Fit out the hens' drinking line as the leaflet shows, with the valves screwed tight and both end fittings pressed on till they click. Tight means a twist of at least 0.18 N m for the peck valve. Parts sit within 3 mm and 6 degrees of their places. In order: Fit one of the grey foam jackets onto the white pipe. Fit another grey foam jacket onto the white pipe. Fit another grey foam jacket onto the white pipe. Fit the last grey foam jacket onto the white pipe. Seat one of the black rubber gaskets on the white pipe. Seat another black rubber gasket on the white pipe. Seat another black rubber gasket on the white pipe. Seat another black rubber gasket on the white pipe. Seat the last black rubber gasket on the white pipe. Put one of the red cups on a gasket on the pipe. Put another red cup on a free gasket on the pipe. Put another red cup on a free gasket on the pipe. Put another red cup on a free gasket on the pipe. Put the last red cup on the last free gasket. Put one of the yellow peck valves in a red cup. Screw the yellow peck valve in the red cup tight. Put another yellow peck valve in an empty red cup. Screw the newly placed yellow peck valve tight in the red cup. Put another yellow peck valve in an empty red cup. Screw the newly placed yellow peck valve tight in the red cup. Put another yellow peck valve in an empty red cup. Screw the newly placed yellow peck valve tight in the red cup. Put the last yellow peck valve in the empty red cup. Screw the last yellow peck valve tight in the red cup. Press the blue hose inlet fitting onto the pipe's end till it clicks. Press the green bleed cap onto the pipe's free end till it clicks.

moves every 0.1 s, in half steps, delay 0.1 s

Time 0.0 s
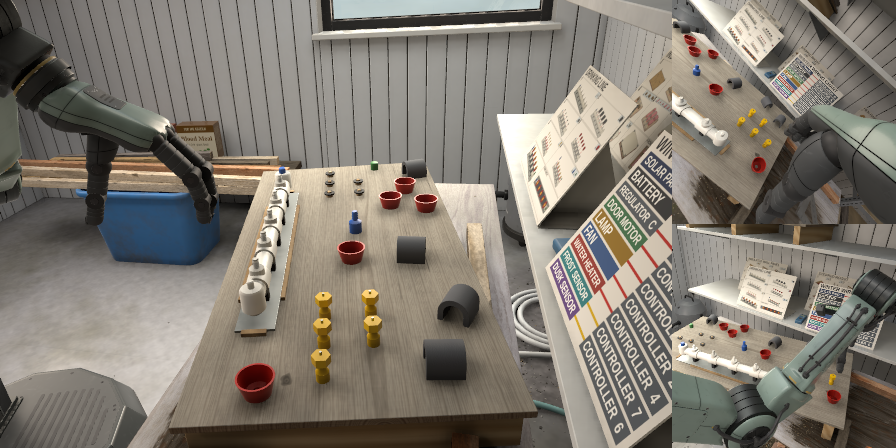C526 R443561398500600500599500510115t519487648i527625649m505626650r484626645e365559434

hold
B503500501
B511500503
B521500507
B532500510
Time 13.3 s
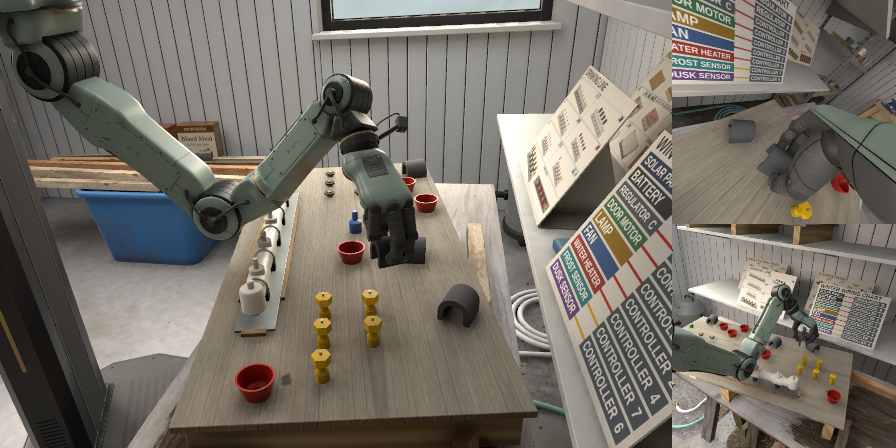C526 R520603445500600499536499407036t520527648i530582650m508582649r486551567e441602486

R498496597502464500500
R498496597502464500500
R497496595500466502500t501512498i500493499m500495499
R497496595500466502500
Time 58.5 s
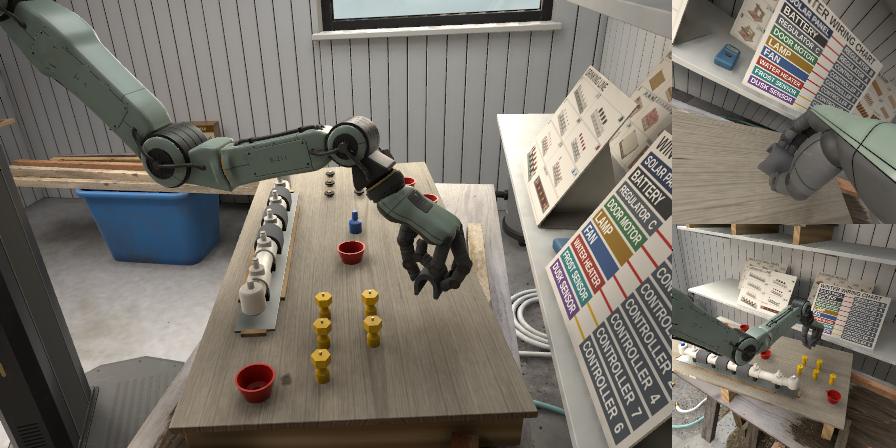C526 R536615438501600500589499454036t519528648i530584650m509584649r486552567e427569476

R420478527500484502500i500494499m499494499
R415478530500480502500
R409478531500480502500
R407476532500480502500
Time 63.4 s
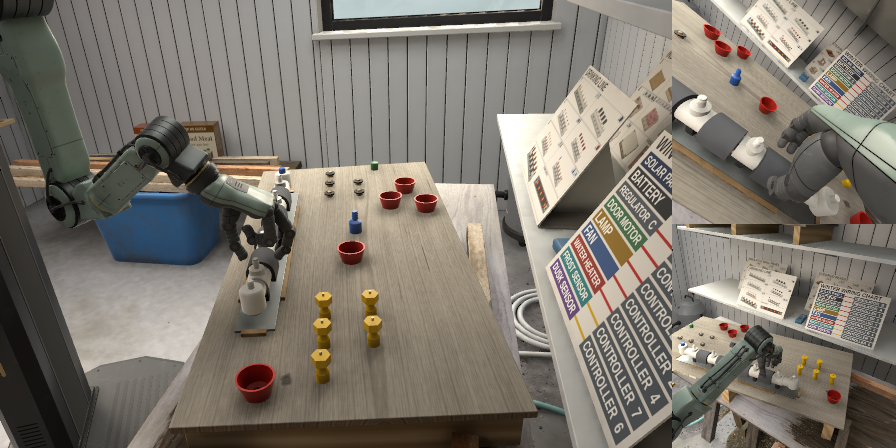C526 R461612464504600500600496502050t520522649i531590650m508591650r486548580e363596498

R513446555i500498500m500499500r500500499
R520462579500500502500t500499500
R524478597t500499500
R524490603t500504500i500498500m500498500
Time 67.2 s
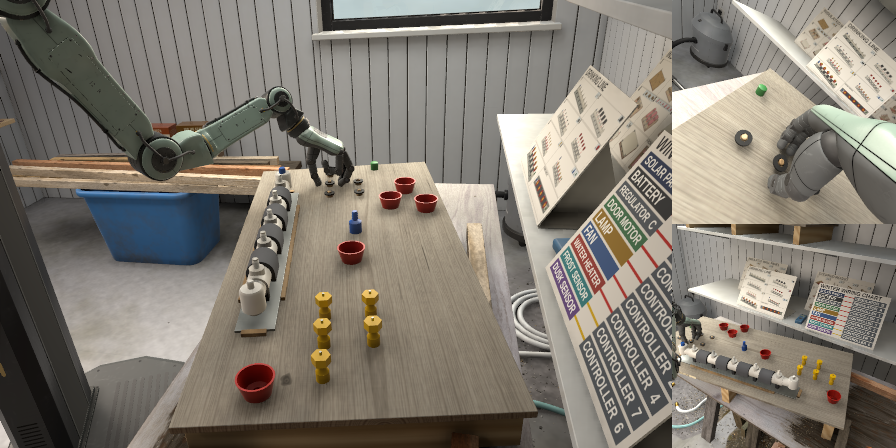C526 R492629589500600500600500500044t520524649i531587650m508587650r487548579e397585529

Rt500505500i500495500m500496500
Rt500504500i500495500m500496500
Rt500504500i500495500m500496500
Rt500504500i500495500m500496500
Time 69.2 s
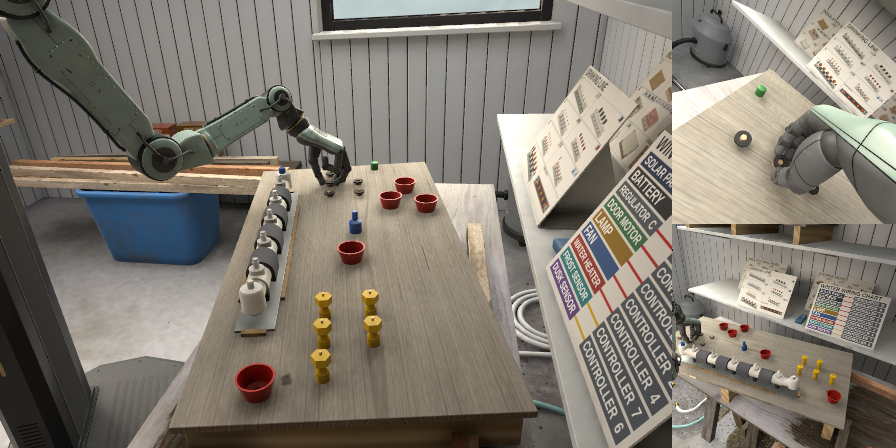C526 R491628589500600500600500500020t519536649i531574650m508576650r487550572e397585529

R491450490
R478442474r500501499
R461440458
R450446444
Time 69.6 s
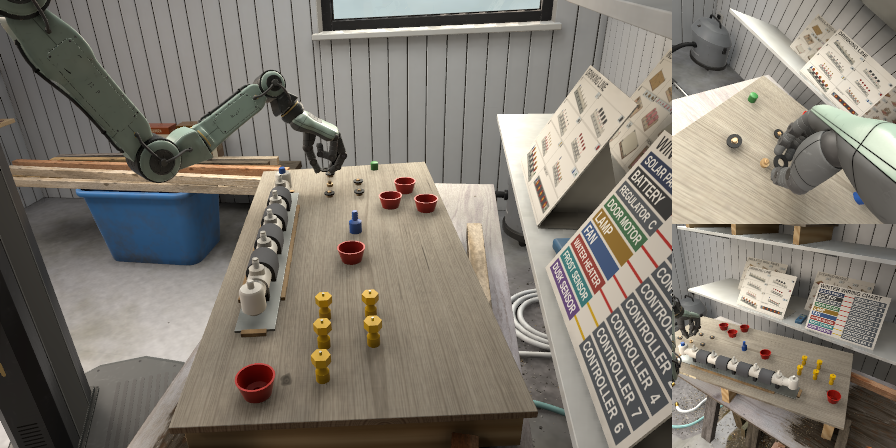C526 R488616585501600501600499500020t519536649i531574650m508576650r486550572e396586528

R444456435
R441464431
R441470431
R439474432
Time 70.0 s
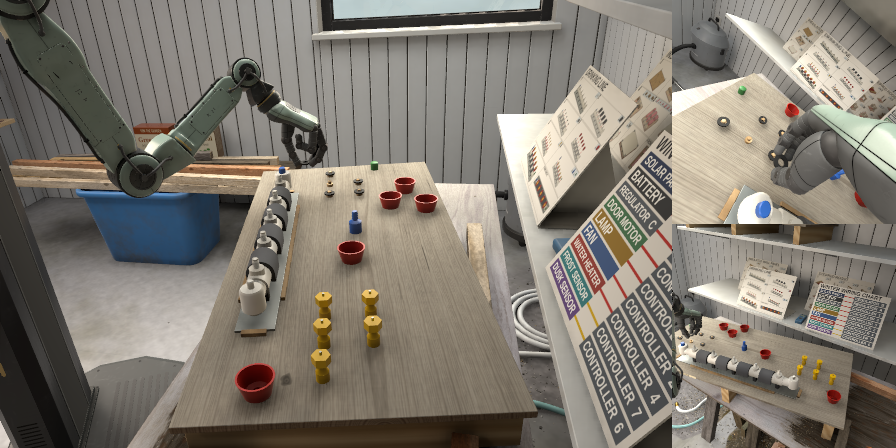C526 R475607571501600501600499500020t519536649i531574650m508576650r486550571e387591520

R439478430
R447492440
R461508458
R478512476
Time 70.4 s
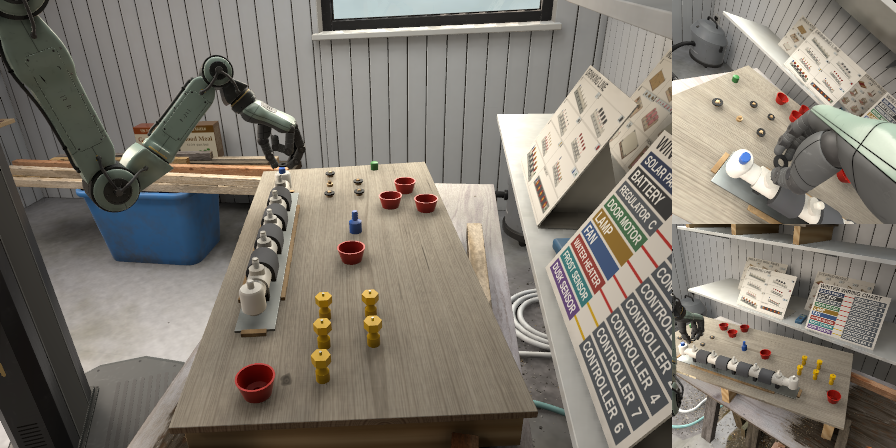C526 R463603558501600501600499500020t519536649i531574650m508576650r486550571e377594511

R494506491
R500502498
hold
hold
R500512500
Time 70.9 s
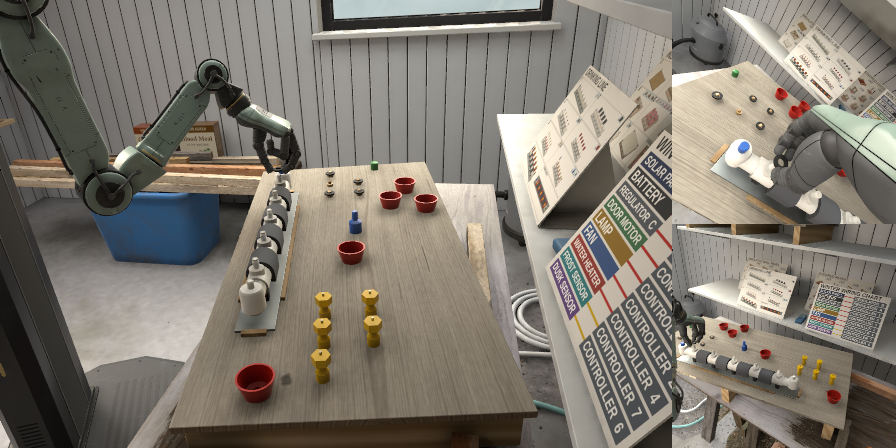C526 R461605556500600500600500500020t519536649i531574650m508576650r486550571e373595508

R498528502
R498536502
R500532500
R500520500
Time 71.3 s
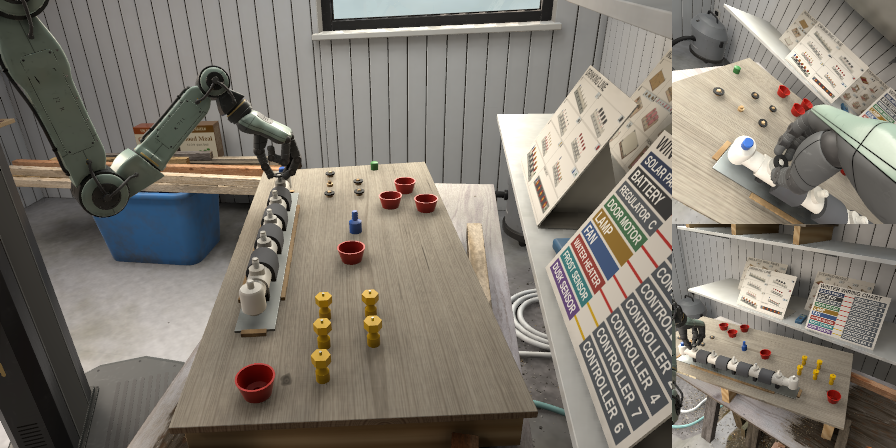C526 R461610556500600500600500499020t519536649i531574650m508576650r486550571e371595507

R500508500
hold
hold
R500500500500498500500t501505499i499497499
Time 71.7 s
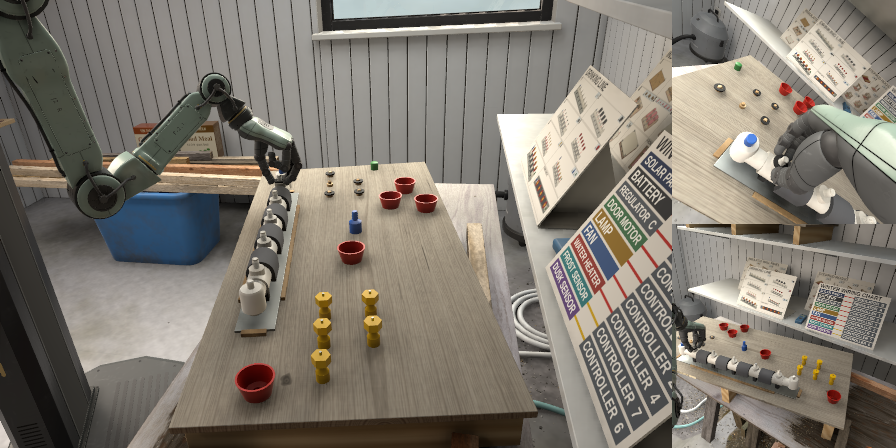C526 R461613556500600500600500500020t519536649i531574650m508576650r486550571e370596506

R500500500500496500500t500502500i500499500m500499500
R500500500500496500500t500499500i500501500m500501500
hold
Ri500501500m500501500
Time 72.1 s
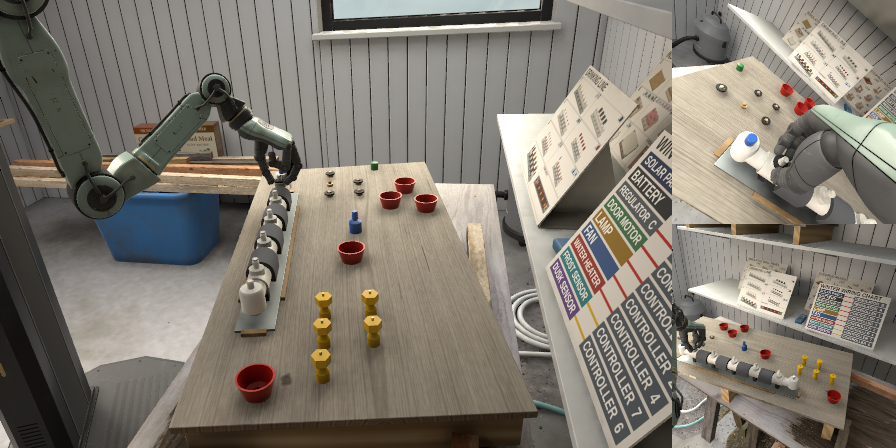C526 R461613556500600500600500502022t519535649i531574650m508576650r486550571e370596505

Rt500499500i500501500m500501500
Rt500498500i500502500m500502500
Rt500495500i500506500m500506500r500500501
R500496500t500499500i500503500m500502500r500499504
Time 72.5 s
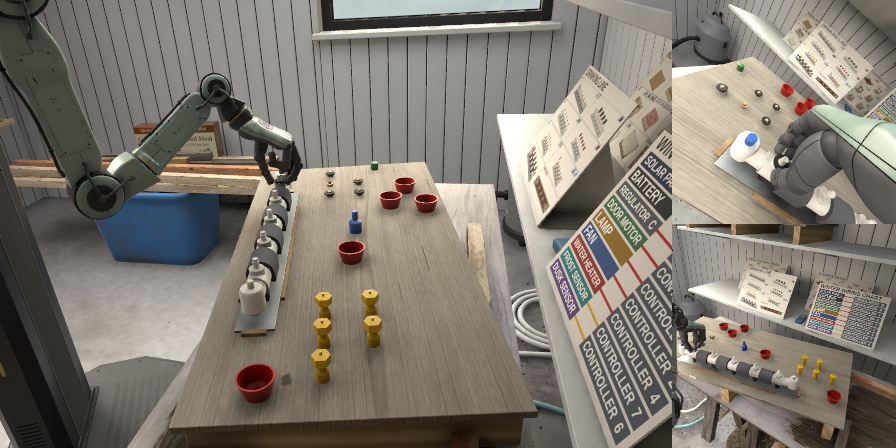C526 R461613556500600500600500502025t519533649i531576650m508578650r486550571e370596505

R500484500t500497500i500504500m500503500r500499506
R500472500t501495500i499506500m500505500r500499506
R500468500t501493500i499508500m500507500r500499504
R504470507
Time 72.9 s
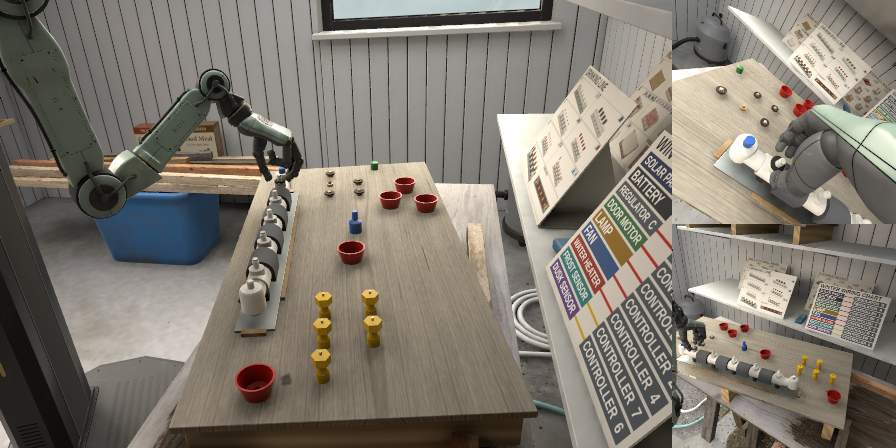C526 R461609556500600500600500502035t519529649i531582650m508583650r487549577e371596506

R516474527t500498500m500502500
R530482551
R541492571
R547498581
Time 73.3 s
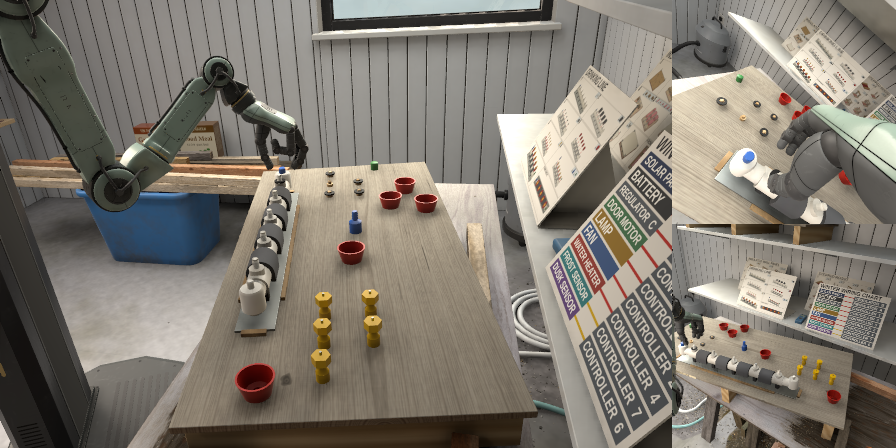C526 R465604562500600500600500502044t520524649i530588650m508588650r487548579e378594512

R551502587500502500500
R551506587
R551508587
R548512585
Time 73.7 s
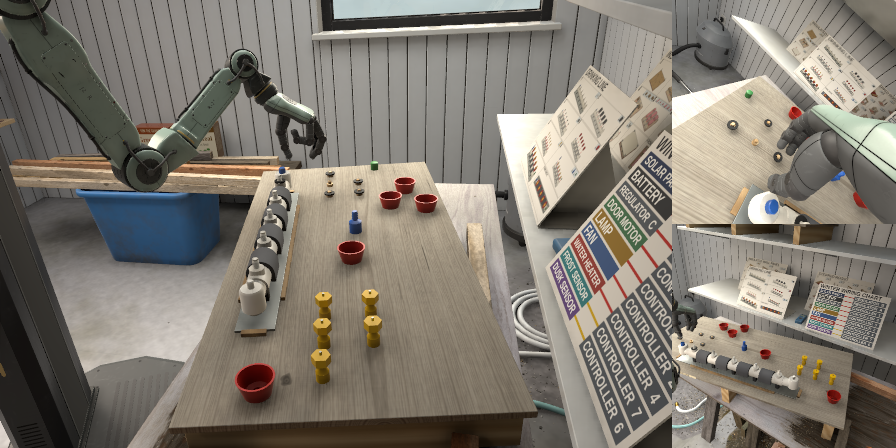C526 R476604581499600499600501501044t520524649i530588650m508588650r487548579e390589525

R548520585502502498500
R547532581
R541548573
R534560558
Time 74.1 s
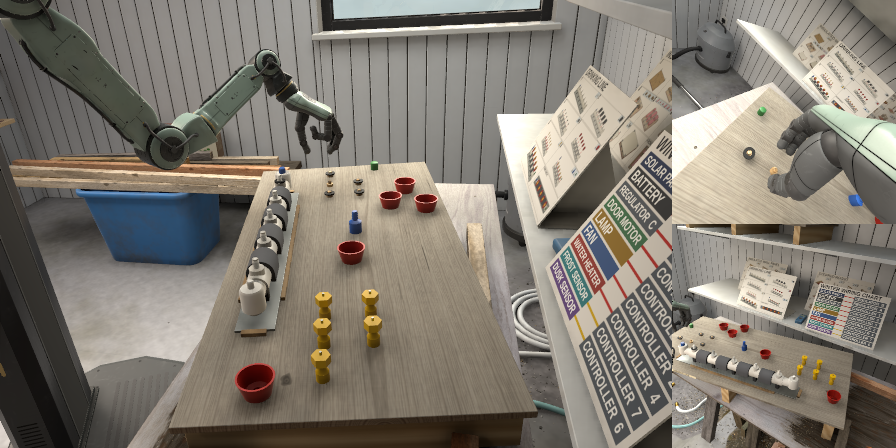C526 R486609599499600499600501500044t520524649i530588650m508588650r487548579e400581538

R520562534
R509552514
R503528503
hold
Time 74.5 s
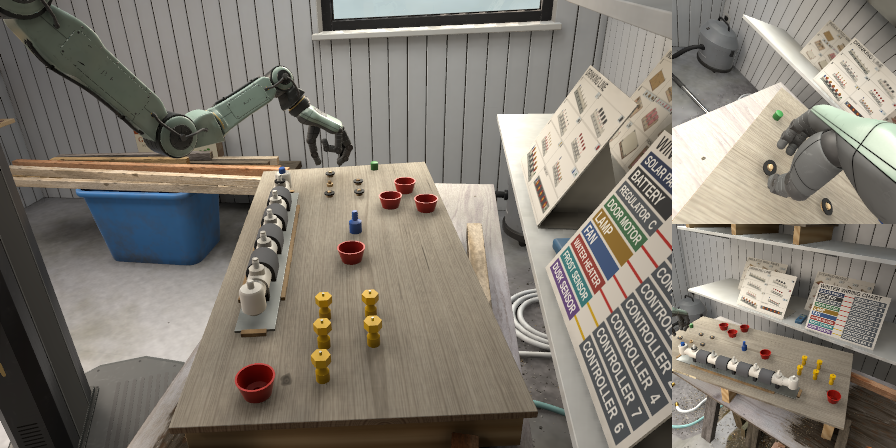C526 R492621608500600499600500500044t520524649i530588650m508588650r487548579e403577542

R498502498
hold
hold
R502516500
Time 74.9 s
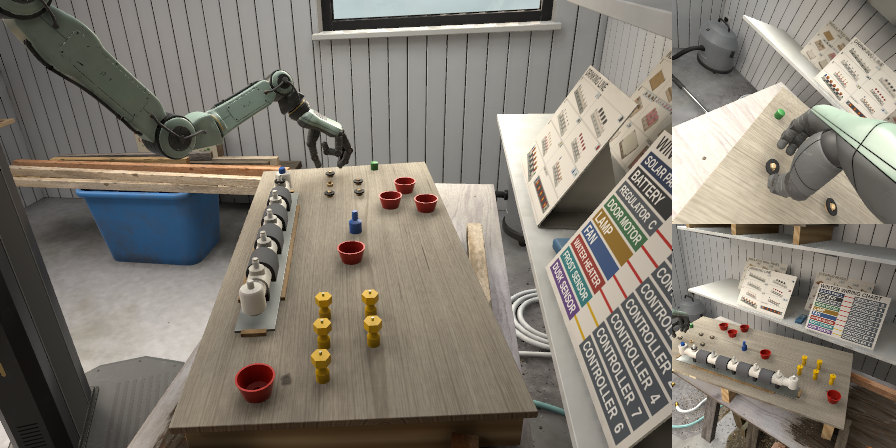C526 R491622608500600500600500500044t520524649i530588650m508588650r487548579e402578542

R502534500
R500532500
R500522500
R500512500
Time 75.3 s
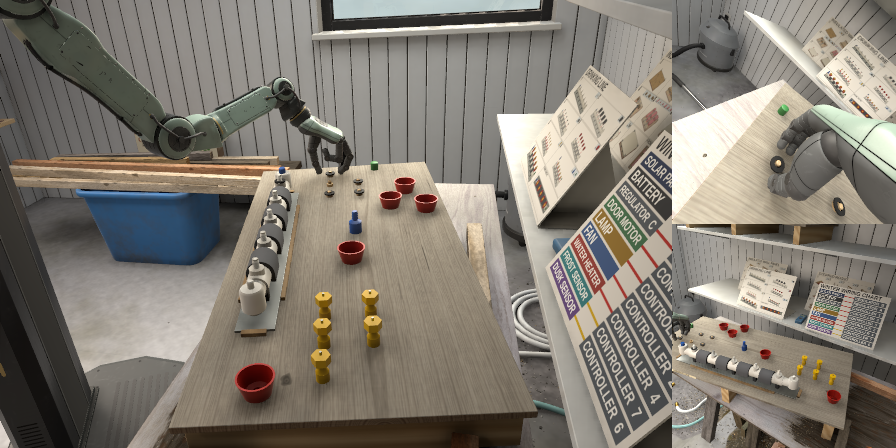C526 R492628608500600499600500500044t520524649i530588650m508588650r487548579e402578542

hold
hold
Rt500503500i500497500m500498500
Rt500507500i500494500m500495500
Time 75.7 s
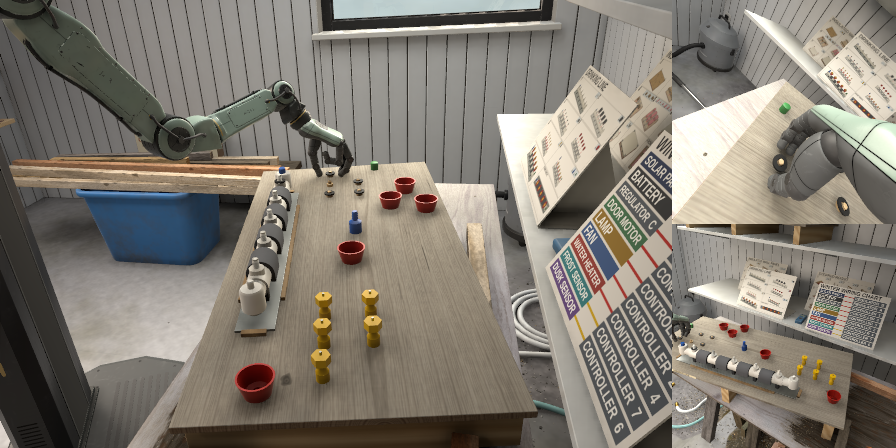C526 R492629608500600500600500500044t520525649i530588650m508588650r487548579e402578541

Ri500494500m500495500
Rt500506500i500493500m500495500
Rt500505500i500493500m500495500
Rt500505500i500493500m500495500
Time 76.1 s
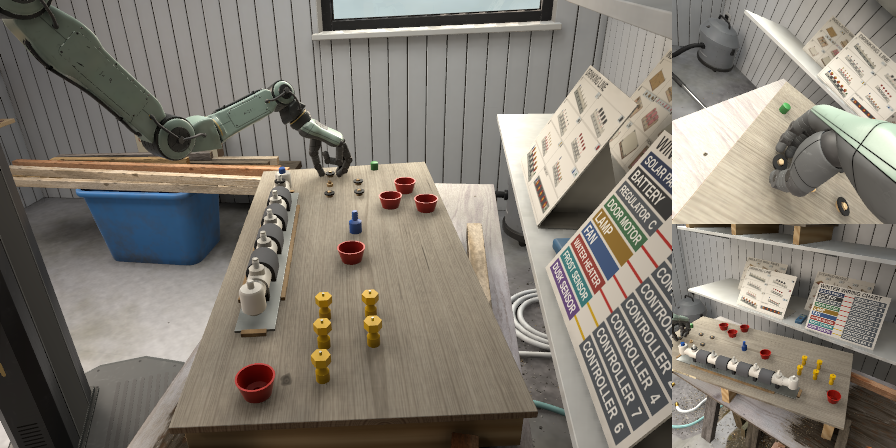C526 R492629608500600500600500500030t520532649i530579650m508581650r487548579e402578541

Rt500505500i500493500m500495500
Rt500502500m500495500
Rt500501499i500499499m500495500
Rm500495500
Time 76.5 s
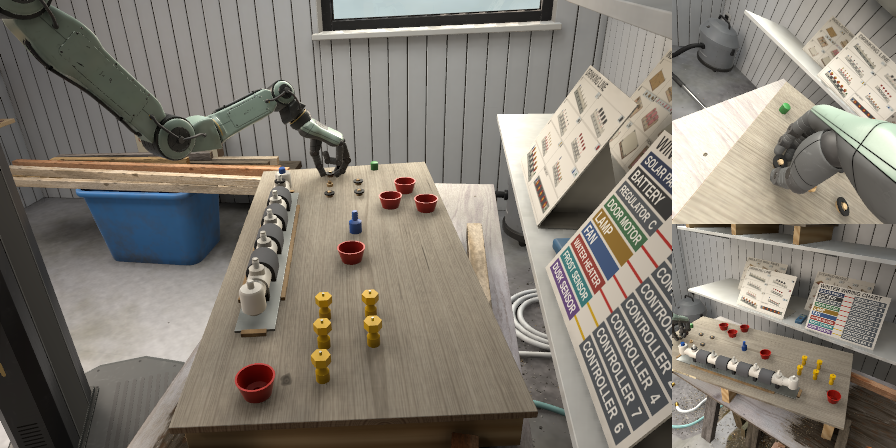C526 R492629608500600500600500500022t520534650i531574651m508575650r487548579e402578541

Rt500507498i500495498m500499499
Rt500509499i500494499r500500497
Rt500508499
Rm500498499r500500496
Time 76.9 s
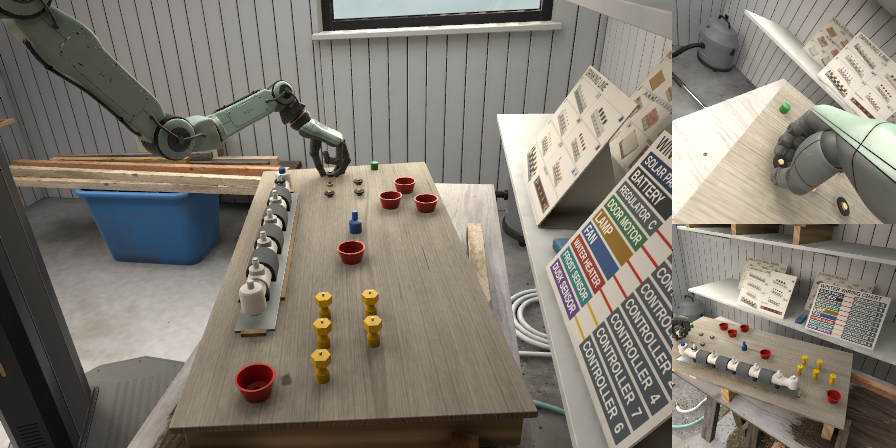C526 R492629608500600500600500500020t519535649i532573650m508575650r487549577e402578541

Rt501506499r500501497
R500500500t502506499
hold
R500498500
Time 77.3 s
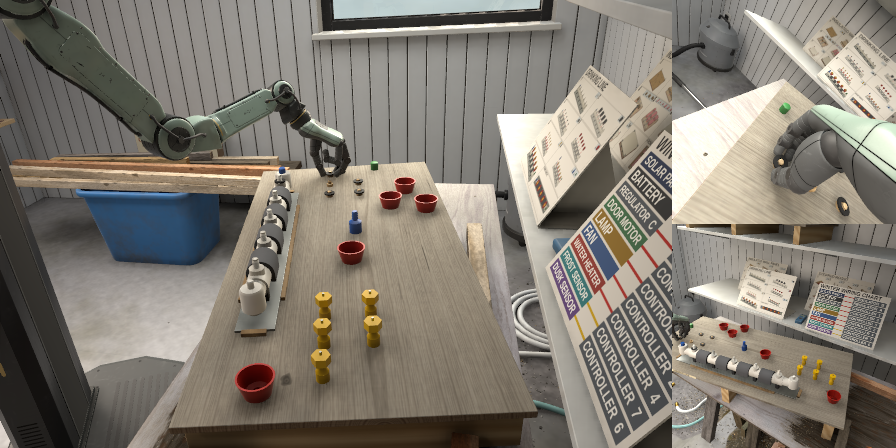C526 R492629608500600500600500500020t519535649i532573650m509575650r487549574e402578541

R500486500
R500472500t502507498r500500499
R496454491
R491442478r500500499
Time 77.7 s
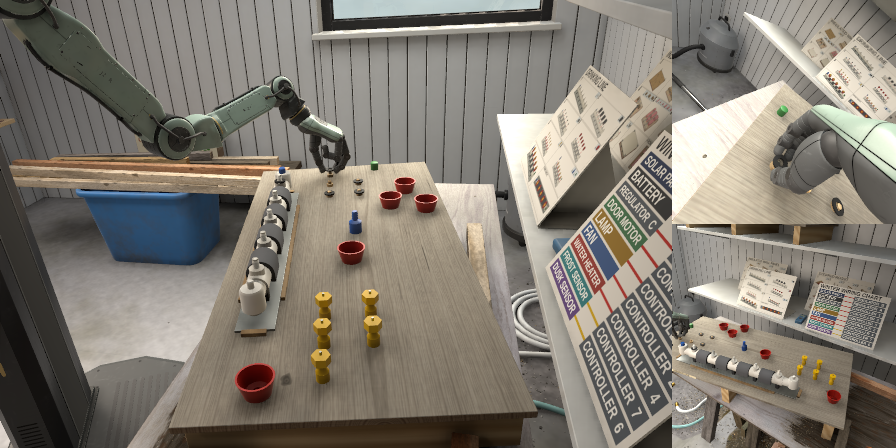C526 R491625608500600500600500500020t520535649i532573651m509575650r487550573e402578541

R483440453r500500499
R474446430t501508499i499494499m499497499
R468456415r500501499
R467466411
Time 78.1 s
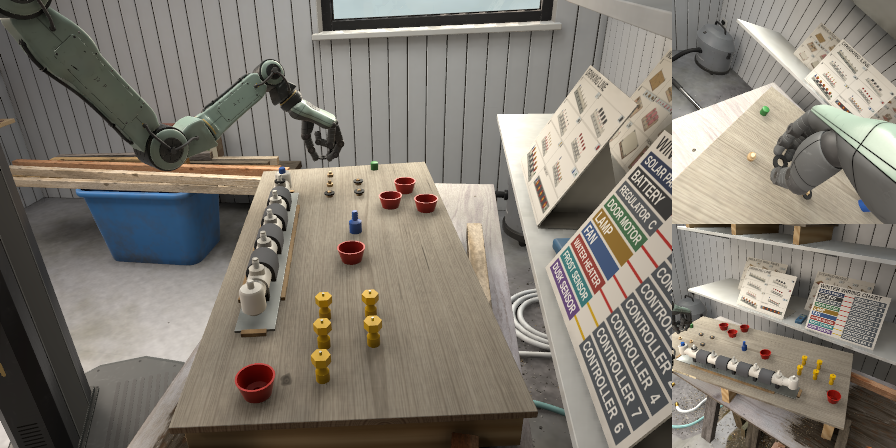C526 R487612596501600500600499500020t520535649i532573651m508575650r487550572e399582536

R466474407
R464480406
R464484406
R464486406
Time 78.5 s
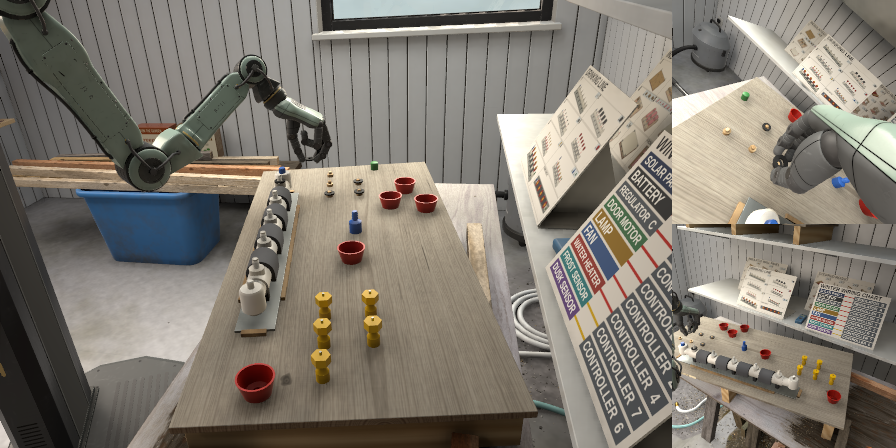C526 R479606576501600501600499500020t519535649i532573651m508575650r487550572e391589524

R463488404
R463490404
R465490403
R464492406
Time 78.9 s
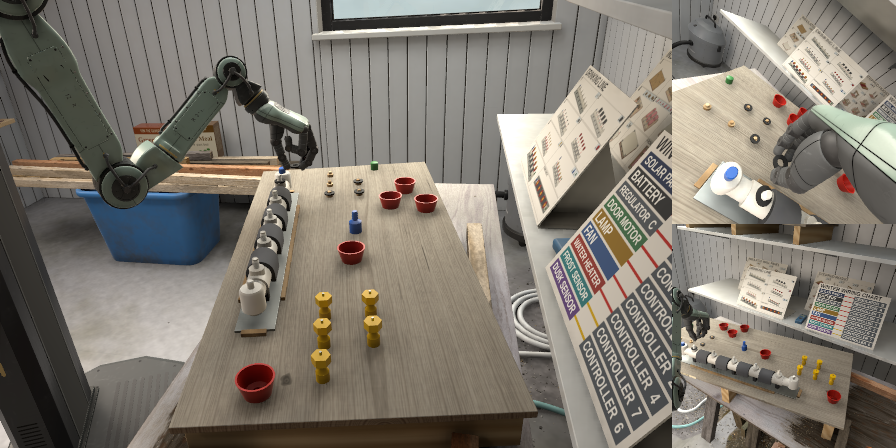C526 R471604555501600501600499500020t519535649i532573651m508575650r487550572e381593512

R463494404
R466500407
R472508424
R480516447
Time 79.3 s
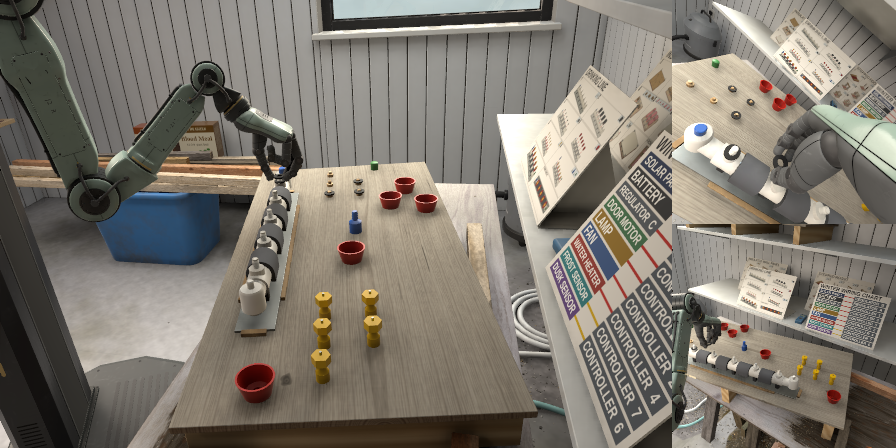C526 R463603535500600501600500500020t519535649i532573651m508575650r487550572e370596503

R488512474
R496504493
hold
hold
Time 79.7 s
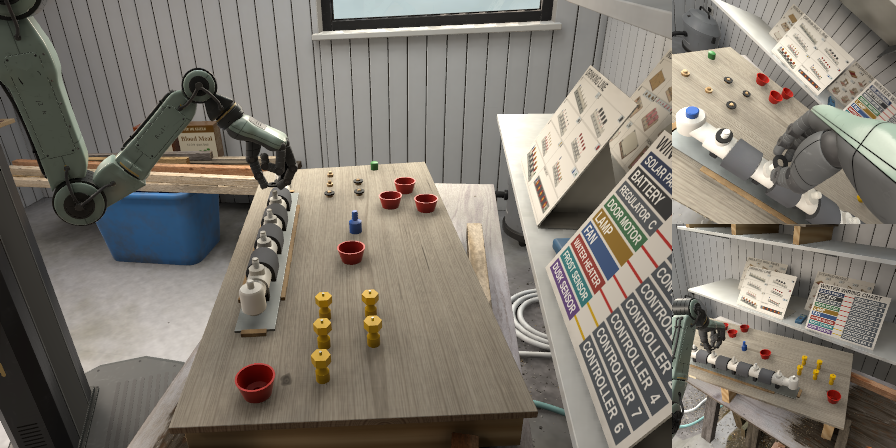C526 R461605530500600500600500500020t519535649i532573651m508575650r487550572e364596500

R502518500
R502534500t503508498i498495498r500500499
R500538498
R500530500
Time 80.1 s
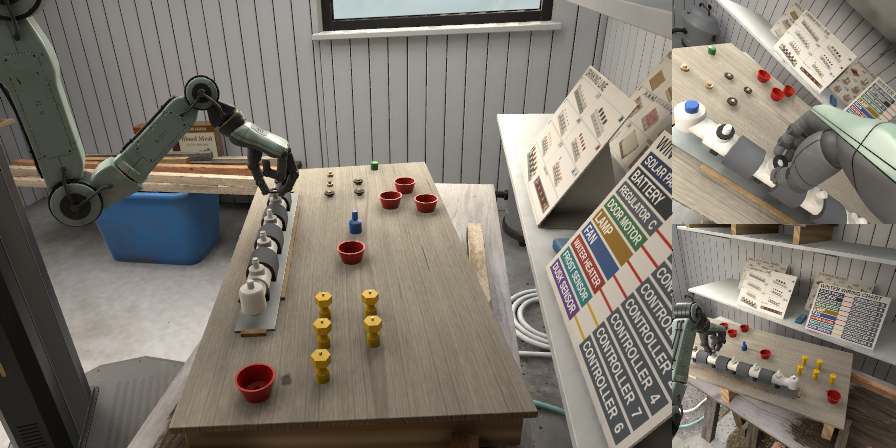C526 R461609529500600500600500500020t520535649i531573651m508575650r487550571e362596500

R500518500
hold
hold
R500500500500498500500t500506499i499495499m500499500
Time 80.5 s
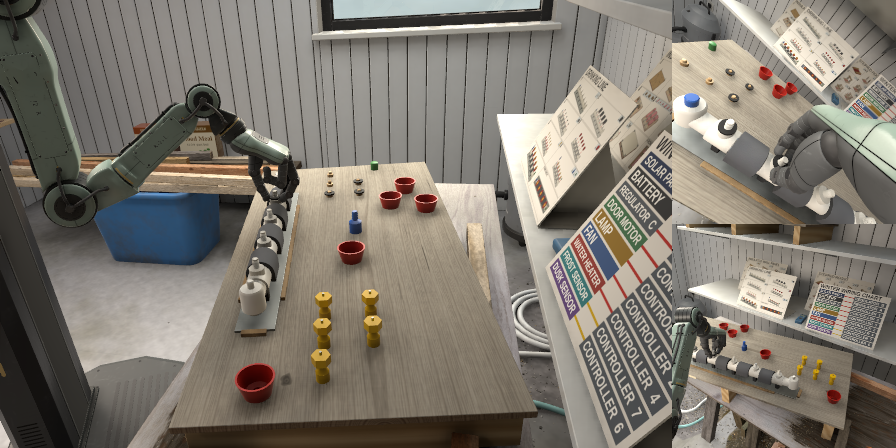C526 R461613529500600500600500500020t521535649i531573651m508574650r487550571e360596499

R500500500500496500500t500502500i500498500
Rt500499500i500501500m500501500
hold
Rm500501500
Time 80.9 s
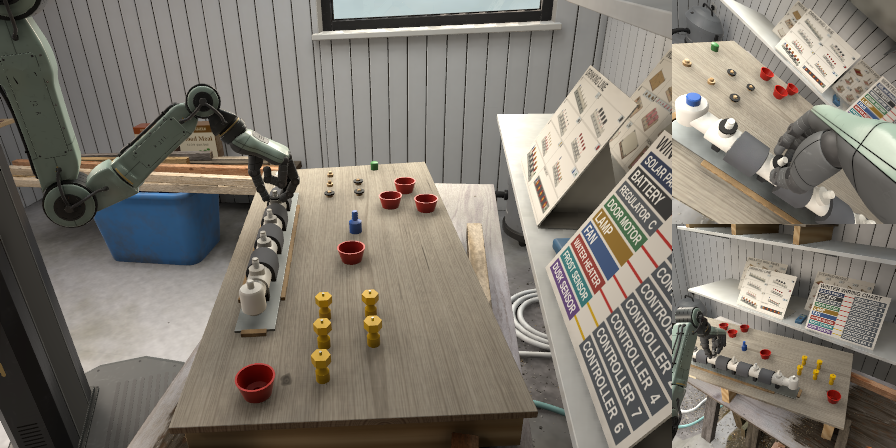C526 R461613529500600500600500502022t520533650i531574651m508575650r487550571e360596499

Rt501499500i500501500m500501500
Rt501497500i500503500m500503500
Rt500500499i500501500m500501500r500500501
R500490500t499498500i500504500m500503500r500499503
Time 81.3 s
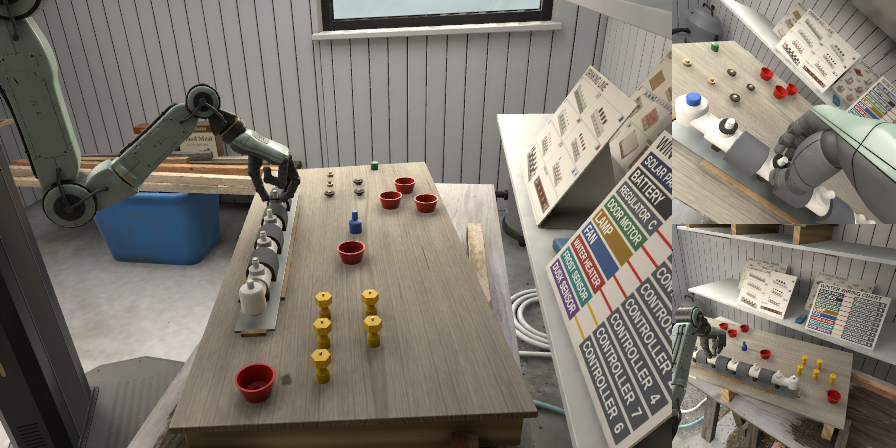C526 R461613529500600500600500502026t521532649i531577651m508577650r487550571e360596499

R500476500t499496500i500507499m500506500r500498505
R500468500t499493500i500509499m500509500r500499506
R500470502t499494499i500508499m500508500r500499505
R511476514
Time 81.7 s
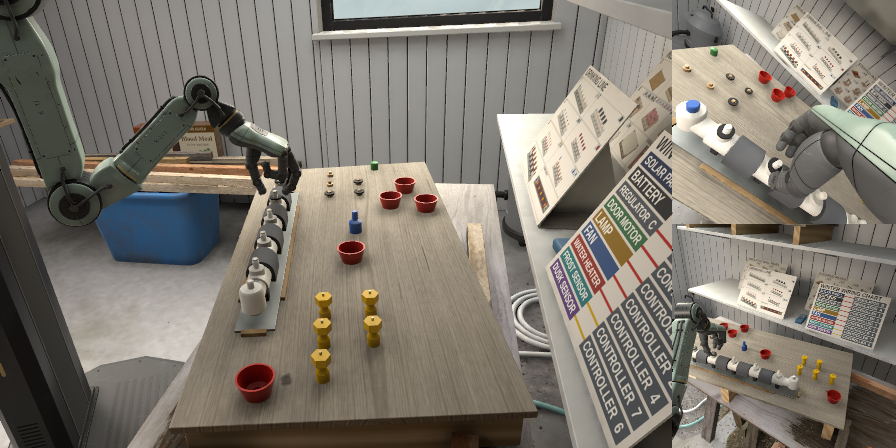C526 R461608529500600500600500502039t520527649i531585650m508585650r487549577e362596499

R524482533i500502500
R539496555r500500501
R553508572
R559516579500502500500
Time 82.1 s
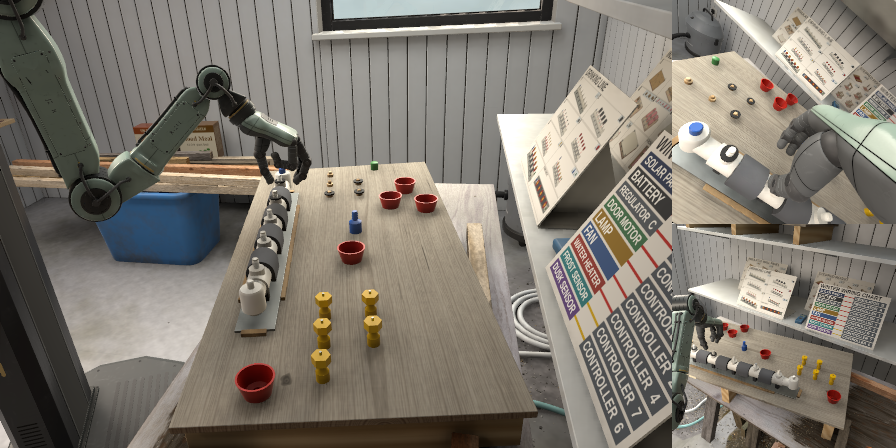C526 R468605538500600500600500502044t519525648i531588650m508588650r487548579e371596503

R557520579
R555524578
R557526577
R556534575502502498500
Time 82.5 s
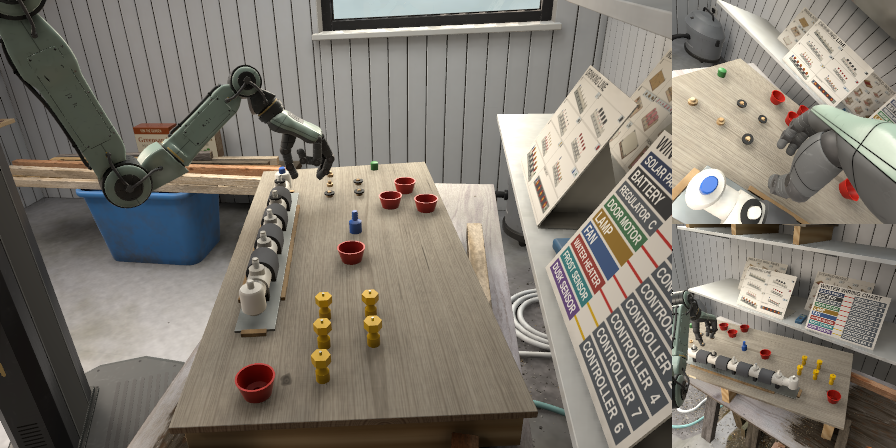C526 R481610556499600499600501501044t519525648i531588650m508588650r487548580e384593512

R552542572
R537548553
R523548530
R509534514
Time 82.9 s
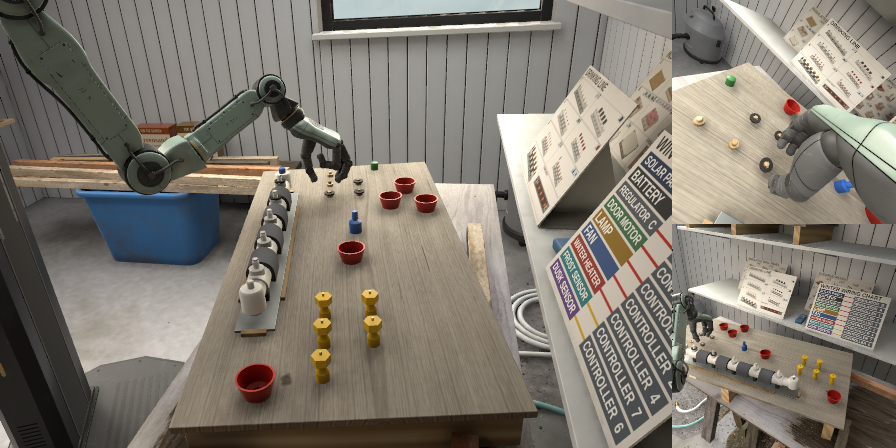C526 R491619569499600499600501500044t519525648i531588650m508588650r487548580e393589520

hold
R500502498502500500500
hold
R500502500
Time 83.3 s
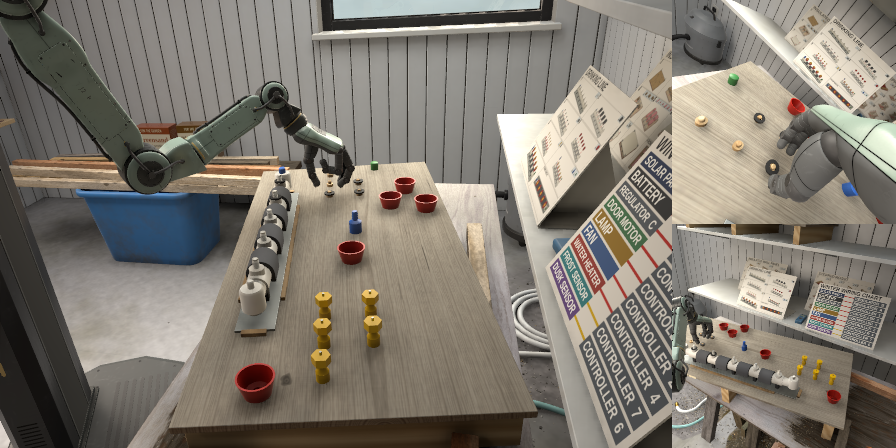C526 R492622571500600500600500500044t519525648i531588650m508588650r487548580e393589520

R500516500
R500532500
R500534500
R500524500
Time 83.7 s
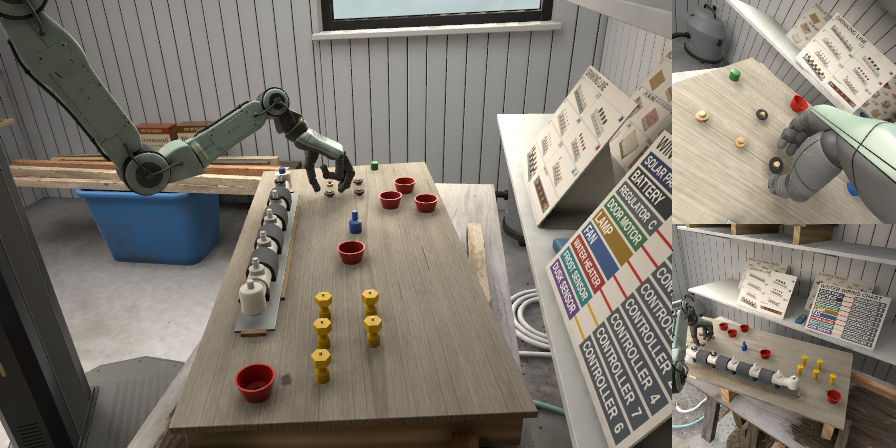C526 R492627571500600500600500500044t519525648i531588650m508588650r487548580e392589520

R500514500
R500504500
hold
hold
Ri500499500m500499500
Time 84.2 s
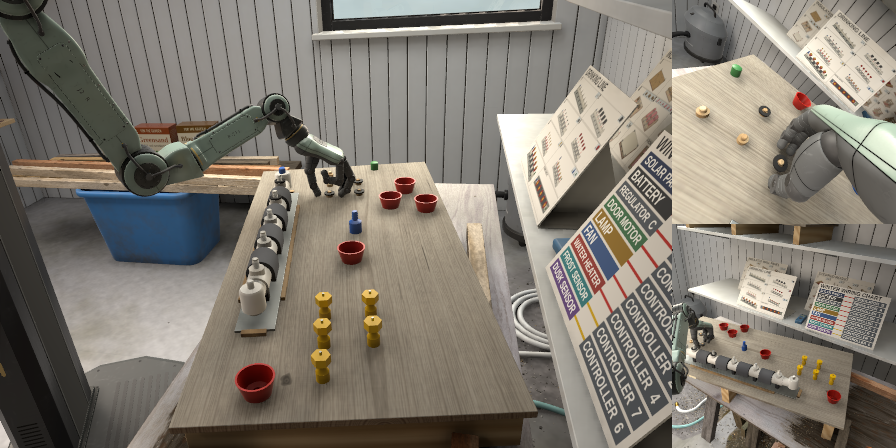C526 R492629571500600500600500500044t519525648i531588650m508588650r487548580e391590519

Rt500504500i500496500m500495500
Ri500495500
Rt500504500i500495500m500495500
Rt500503500i500495500m500495500
Rt500503500i500495500m500495500
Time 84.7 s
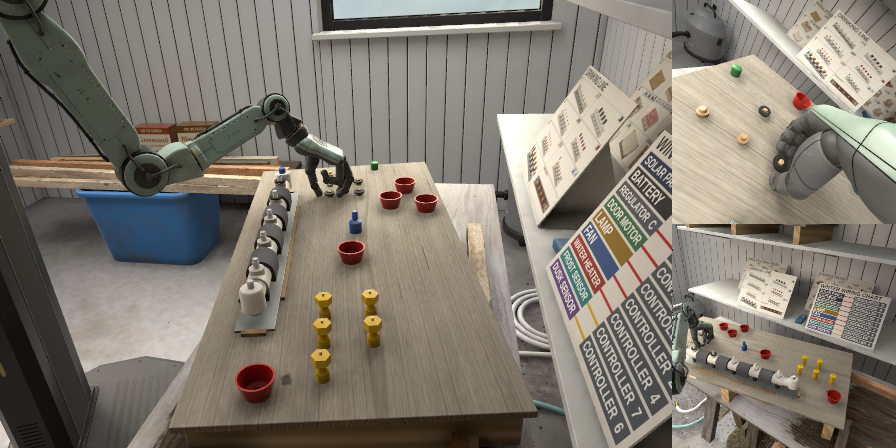C526 R492629571500600500600500500034t519529648i531582650m508582650r487548580e391590519

Rt500503500i500495500m500495500
Rt500503500i500495500m500495500
Rt500503500i500495500m500495500
Rt500504500i500495500m500495500
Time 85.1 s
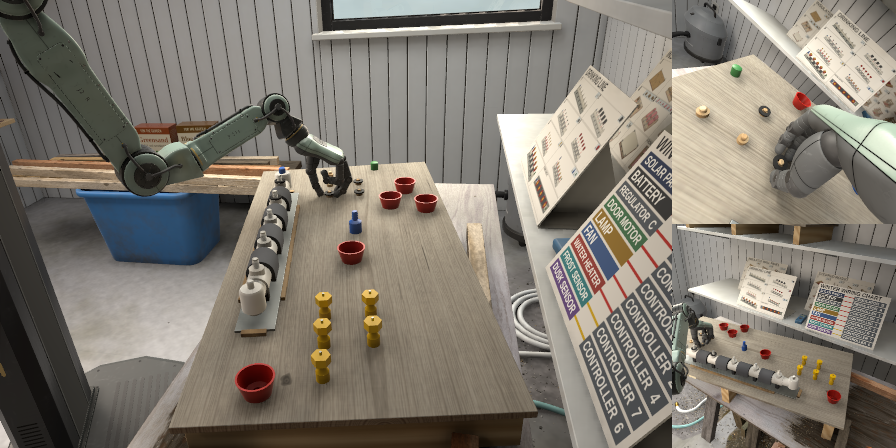C526 R492629571500600500600500500024t520532648i531576650m508575650r487548580e391590519

Rt500504500i500495500m500495500
Rt500501500i500499500m500499500
Rt500505499i499498499m500498498r500500498
Rr500500496
